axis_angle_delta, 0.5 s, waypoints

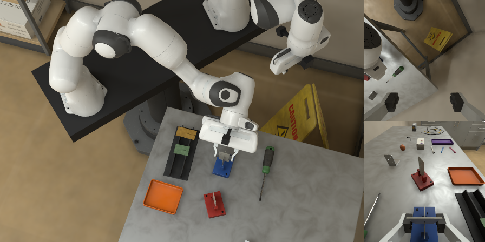R 632 -75 96, 56 -67 -49, -77 -64 0, 36. L 566 245 321, 0 0 -100, 0 100 0, 80. Camera 1180 -481 1869, -38 18 -91, 53 84 -5

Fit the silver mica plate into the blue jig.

right position: 0.0 0.0 -1.3; rotation: 0.63 0.78 -0.03 0.5; gripper: 2.6
left position: 0.0 0.0 0.0
